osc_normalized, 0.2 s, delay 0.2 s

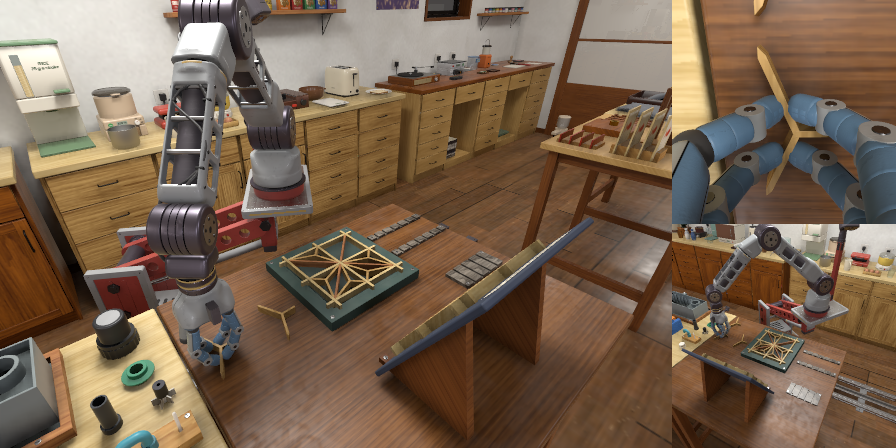R 186 -605 819, -1 0 -100, 84 55 0, 1, tips 18 -7 147, 18 10 146, -18 9 147, -18 -8 147. Base. Camera 356 -1079 1335, 10 86 -50, 99 -13 -2

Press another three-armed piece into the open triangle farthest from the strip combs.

[0.059, 0.066, 0.192, 0.000, 0.007, -0.202, 1.00, 0.000, 0.000, 0.000, 0.000, 0.000, 0.000, 0.000, 0.007, 0.002, 0.000, 0.000, 0.000, 0.000, 0.000, 0.000]
